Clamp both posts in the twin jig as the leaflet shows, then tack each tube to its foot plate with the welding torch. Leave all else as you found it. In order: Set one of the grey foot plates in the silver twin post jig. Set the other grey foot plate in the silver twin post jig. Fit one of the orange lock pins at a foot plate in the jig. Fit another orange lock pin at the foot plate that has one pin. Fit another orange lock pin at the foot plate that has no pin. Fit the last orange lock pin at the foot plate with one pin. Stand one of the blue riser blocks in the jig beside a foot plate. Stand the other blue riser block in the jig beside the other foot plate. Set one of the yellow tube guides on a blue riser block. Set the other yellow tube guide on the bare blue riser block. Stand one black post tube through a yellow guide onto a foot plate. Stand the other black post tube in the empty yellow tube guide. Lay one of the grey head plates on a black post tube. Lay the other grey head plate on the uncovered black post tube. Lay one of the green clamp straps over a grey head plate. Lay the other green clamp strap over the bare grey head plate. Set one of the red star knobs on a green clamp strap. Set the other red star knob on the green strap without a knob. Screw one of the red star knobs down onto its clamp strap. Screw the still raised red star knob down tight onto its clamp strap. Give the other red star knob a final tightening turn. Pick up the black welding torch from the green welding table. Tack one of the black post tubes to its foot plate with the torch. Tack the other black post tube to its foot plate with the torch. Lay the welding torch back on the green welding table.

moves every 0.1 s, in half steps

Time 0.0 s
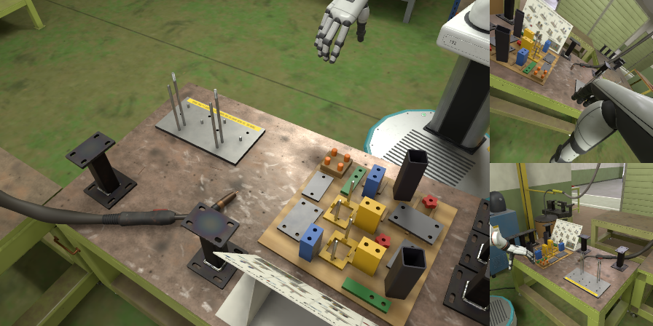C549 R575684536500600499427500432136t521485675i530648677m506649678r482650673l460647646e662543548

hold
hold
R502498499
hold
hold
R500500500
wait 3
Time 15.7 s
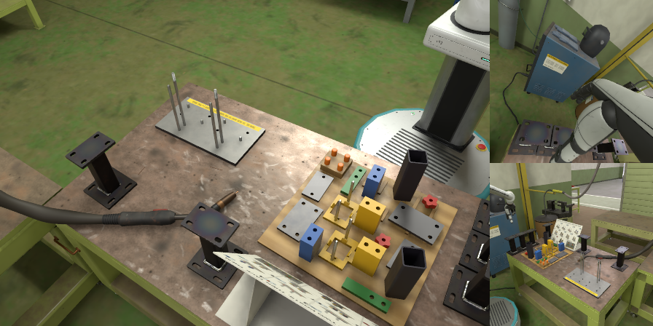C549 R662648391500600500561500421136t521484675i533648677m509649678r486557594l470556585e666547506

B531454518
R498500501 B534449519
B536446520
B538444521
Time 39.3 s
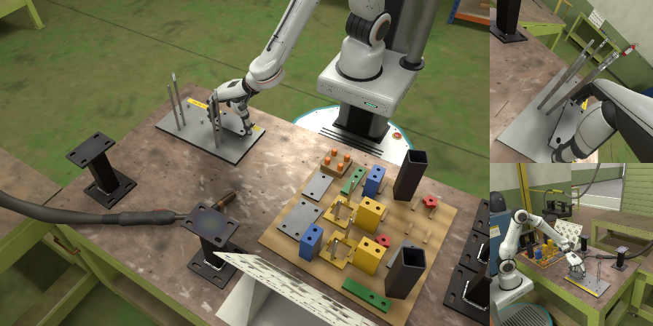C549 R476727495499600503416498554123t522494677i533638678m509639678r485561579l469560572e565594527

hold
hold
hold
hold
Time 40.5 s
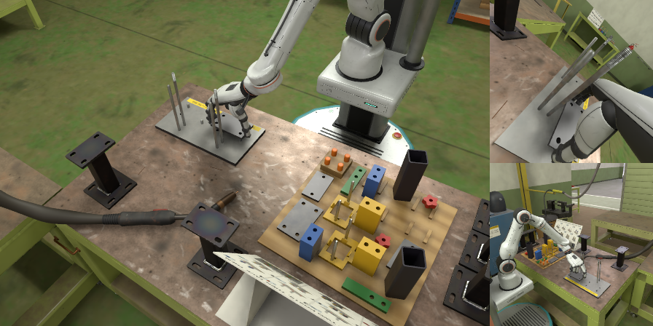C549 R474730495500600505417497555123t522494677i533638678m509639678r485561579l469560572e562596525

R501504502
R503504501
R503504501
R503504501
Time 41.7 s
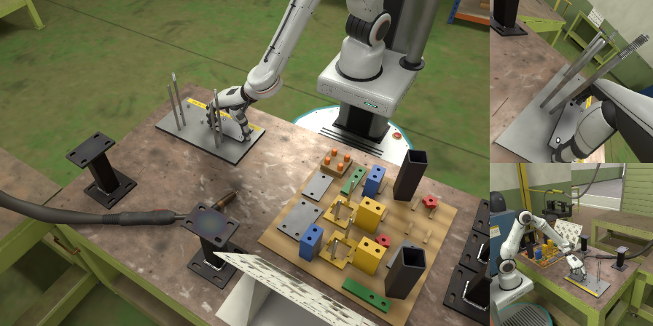C549 R474734495499600505417497555123t522494677i534638678m509638678r485561579l469560572e560597523

R501504502
R501504502
hold
hold
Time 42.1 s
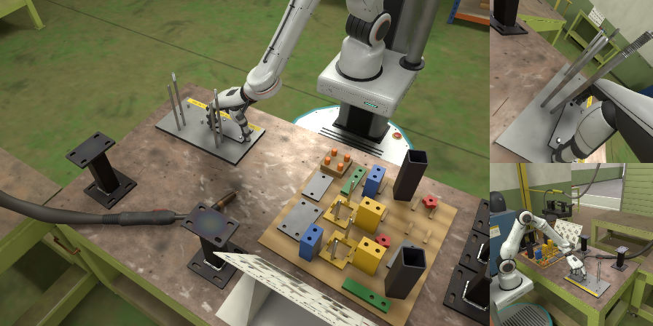C549 R474735495500600504417497555123t522493677i533638678m509638678r485561579l469560572e559597523

R504502503t498535502i500483502m500484500
Rt499515502i500493501m500493500
Rt500499500i500501500m500501500
Rt500499500
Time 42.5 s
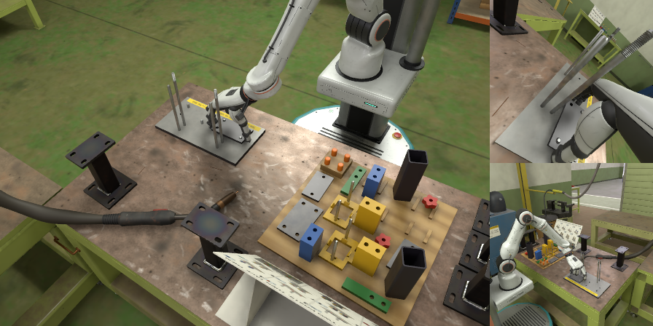C549 R474735495500600504417498555125t522492676i534639678m509639678r485561579l469560572e559597523

Rt500499500i500502500m500502500
Rt499499500i500502500m500502500
Rt499497500i500505500m500505500r500500501l500500501
Rt499493499i499502501m500507500r500499502l500500504
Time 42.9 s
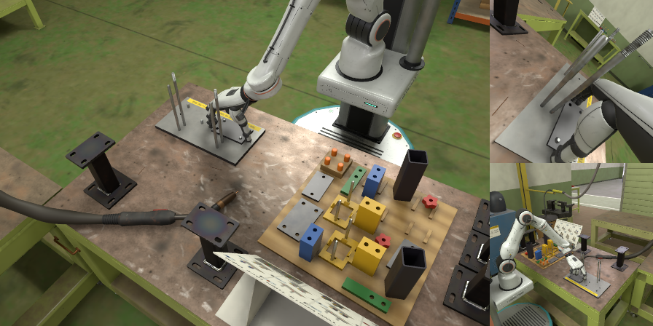C549 R474735495500600505417497555131t522490676i534643678m509642678r485561580l469560572e559597523

Rt499492498i499503500m500506500r500497509l501497507
Rt499493498i500503500r500498506l502496508
Rr501496506l501497506
Rr501498505l500500502
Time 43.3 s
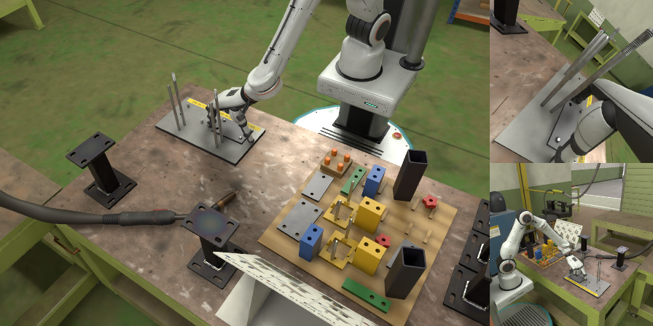C549 R474736495500600505417497555136t521482674i534647678m509648678r486557588l469556581e559598523

Rl501500503
Rt500501500l501500502
Rr499501502
Rt500502500l500500501
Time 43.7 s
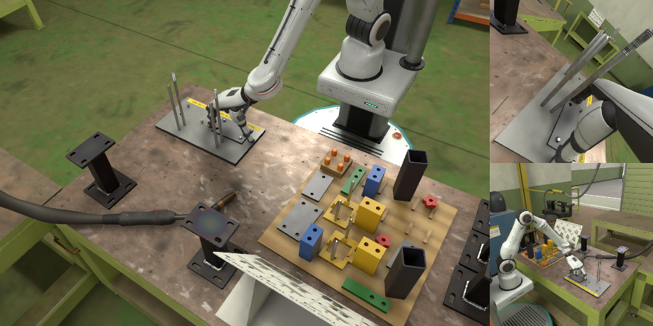C549 R474736495500600505417497555136t521482674i534645678m509648678r486556592l470556584e559598523

Rr500501502
Rt500502501
hold
hold
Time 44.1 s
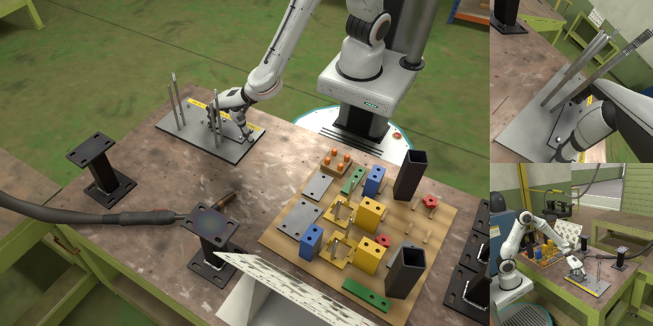C549 R474735495500600505417497555136t521483675i534645678m509648678r486557594l470556584e559598523

Rt501502501
hold
Rt501503501
hold
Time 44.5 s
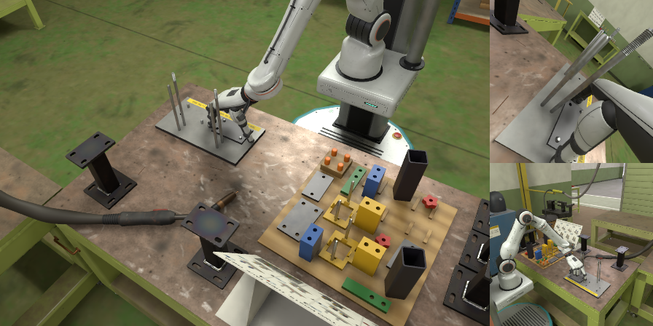C549 R474735495500600505416497555136t521484675i534645678m509648678r486557594l470556584e560598523

hold
hold
hold
Rt500503501
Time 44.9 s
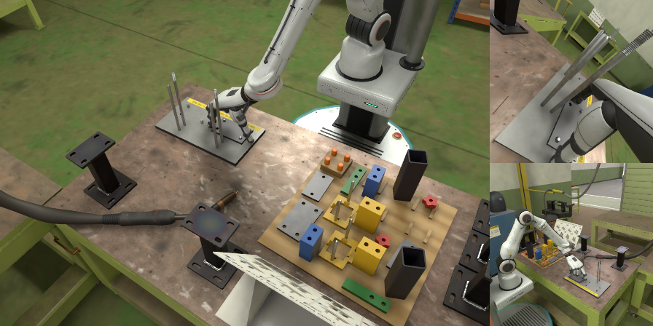C549 R474735495500600505416497555136t521484675i534645678m509648678r486557594l470556584e559597523

hold
hold
hold
R498480501t500504501i500501500
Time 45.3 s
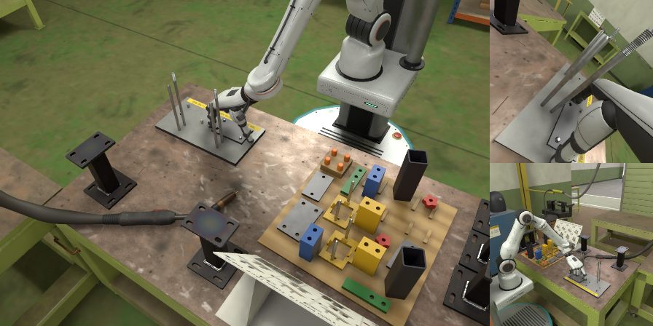C549 R474735495500600505416497555136t521485675i534645678m509648678r486557594l470556584e559597523

R500462500i501500500m500499500
R511456495498500501500t500509502i500496501m500495500r500500497l501500498
R527462487496502502500t500499500i500501500m500498500r499500500l500499500
R545464473495504504500i500501500
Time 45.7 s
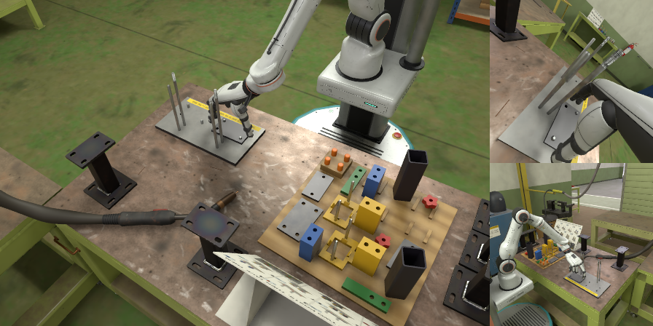C549 R477727494499600504417497556131t522492677i534643679m509645678r486557592l470556583e565594526

R562468458494504505500r500500502
R574472446493504504500
R577474435496504500500i500501500
R569480424501504497500
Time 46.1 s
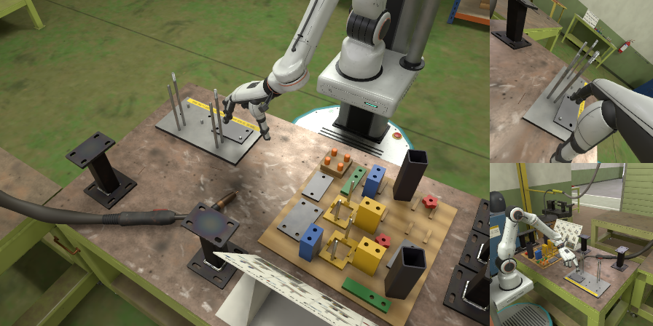C549 R492721483495600500419496558136t521487676i534645678m509646678r486557594l469555584e574591527

R560486413504502494500
R553496407505500491500
R546500404503502492500
R541504402499504494500
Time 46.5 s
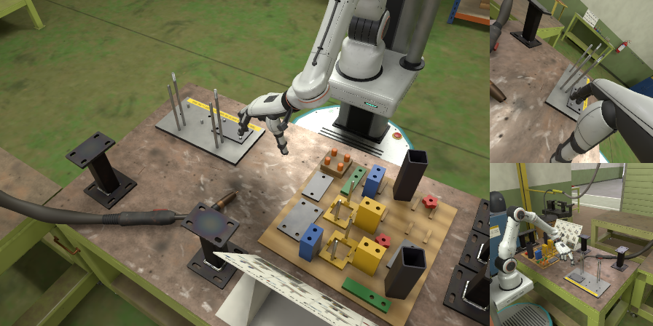C549 R504719463498600503420496560136t521487676i534646678m509646678r486557594l469555584e575594517

R540504400496504497500
R538504401497504499500
R537504399
R538506401
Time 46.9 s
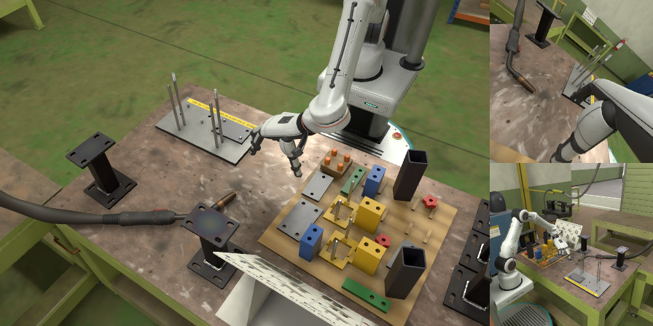C549 R513720442498600503422497562136t521487676i534646678m509646678r486557594l469555584e575602504

R538506401497500499500
R538506401
R538506401
R535506407
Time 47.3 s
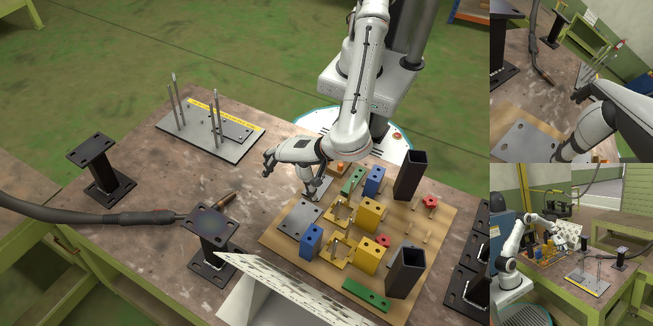C549 R522721420498600503422497563136t521487676i534646678m509646678r486557594l469555584e577613490

R532508415496500500500
R525510432
R517512454
R510516475
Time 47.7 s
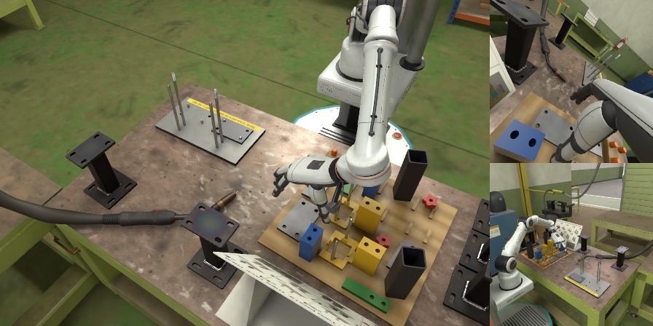C549 R528723405498600502423497563136t521487676i534646678m509646678r486557594l469555584e579623481

R503518492
R498512501
hold
hold
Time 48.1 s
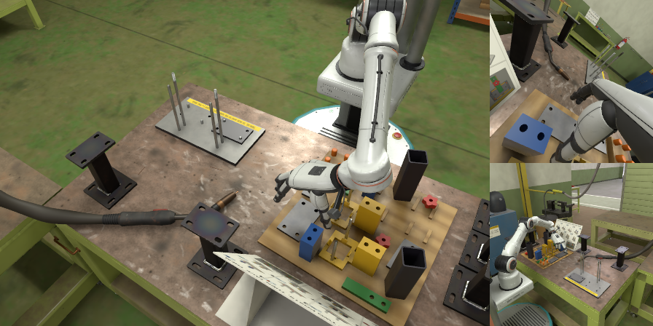C549 R529726404498600501422498563136t521487676i534646678m509646678r486557594l469555584e579625480

R499498503
hold
hold
R499498503
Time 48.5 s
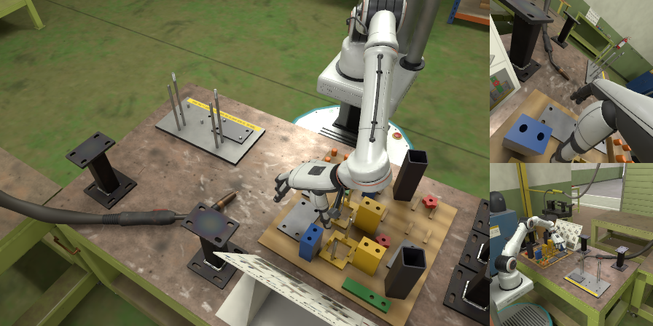C549 R529726404498600501422498563136t521487676i534646678m509646678r486557594l469555584e579625480

hold
hold
hold
R498498501
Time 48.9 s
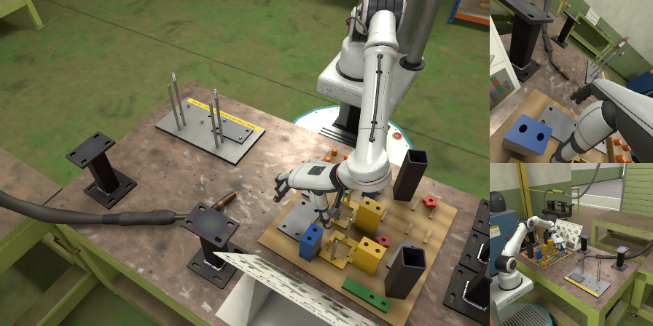C549 R529726404498600501422498563136t521487676i534646678m509646678r486557594l469555584e579625480

hold
R499498503
hold
hold
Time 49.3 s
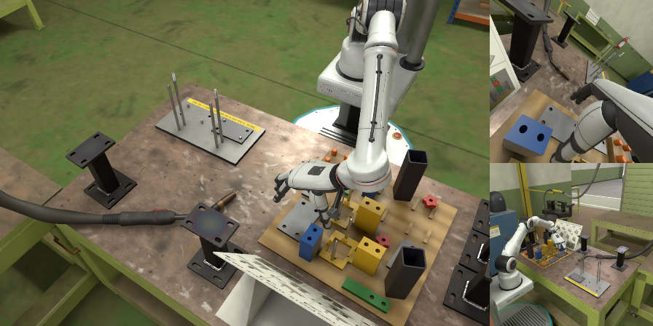C549 R528726404498600501422498563136t521487676i534646678m509646678r486557594l469555584e579625480

hold
hold
hold
hold
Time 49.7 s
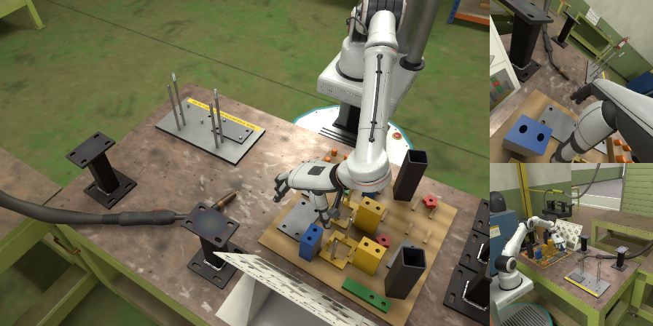C549 R528726404498600501422498563136t521487676i534646678m509646678r486557594l469555584e579625480

hold
hold
hold
hold
